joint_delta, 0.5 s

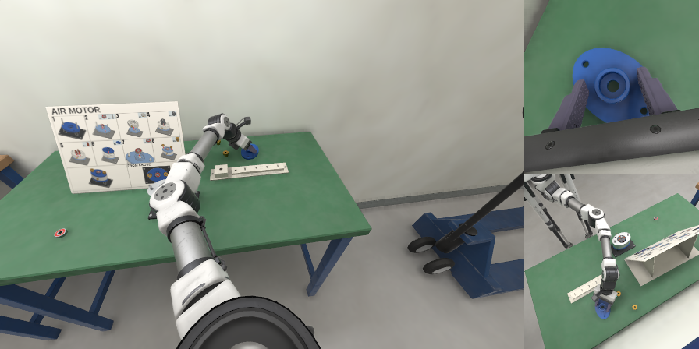R joints -30 81 78 53 82 63 38, 990 -73 26, 35 -51 -79, -83 -56 0, 59. Torso joints 601. Camera 252 -13 548, 72 -12 -69, -16 -99 0

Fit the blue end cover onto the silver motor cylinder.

R500500500499500500500441
